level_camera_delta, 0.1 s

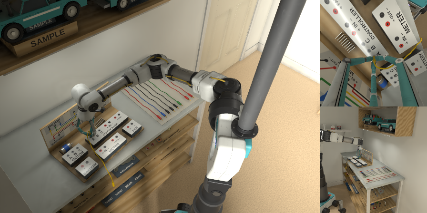R -308 1236 935, -1 100 0, -29 0 -96, 5, tips 0 -7 198, 8 6 198, -8 5 198. Base. Camera 2107, 3 73 68, 100 -4 0

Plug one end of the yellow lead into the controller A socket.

R502515502500500499514t501515495i471486486m525488489 B500500500
